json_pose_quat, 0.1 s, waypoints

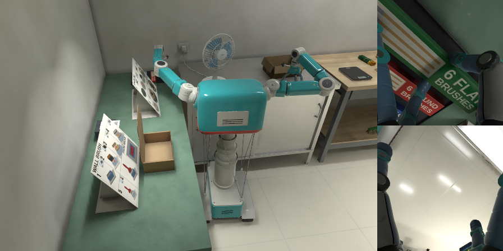R 232 -467 135, 2 -1 -100, 0 -100 1, 126, tips 0 -73 123, 94 0 110, 0 72 123, -94 0 110. L 624 472 49, 10 -5 -99, 12 -99 6, 34, tips 0 24 122, 85 0 118, 0 -24 122, -87 0 116. Base. Camera -1440 285 1045, 80 -1 -60, -3 -100 -2
{"right": {"position": [0.232, -0.467, 0.135], "rotation": [0.003, 1.000, -0.002, 0.008], "gripper": 0.126, "thumb": [0.000, -0.073, 0.123], "index": [0.094, 0.000, 0.110], "middle": [0.000, 0.072, 0.123], "ring": [-0.094, 0.000, 0.110]}, "left": {"position": [0.624, 0.472, 0.049], "rotation": [0.026, 0.997, 0.062, 0.047], "gripper": 0.034, "thumb": [0.000, 0.024, 0.122], "index": [0.085, 0.000, 0.118], "middle": [0.000, -0.024, 0.122], "ring": [-0.087, 0.000, 0.116]}, "base": [0.000, 0.000, 0.000]}

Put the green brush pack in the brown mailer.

{"right": {"position": [0.233, -0.467, 0.136], "rotation": [0.007, 1.000, 0.006, 0.009], "index": [0.097, 0.000, 0.107], "ring": [-0.096, 0.000, 0.109]}, "left": {"position": [0.609, 0.433, 0.130], "rotation": [0.025, 0.996, 0.062, 0.053], "gripper": 0.019, "thumb": [0.000, 0.010, 0.116], "index": [0.086, 0.000, 0.117], "middle": [0.000, -0.004, 0.113], "ring": [-0.081, 0.000, 0.120]}, "base": [-0.001, 0.000, 0.000]}
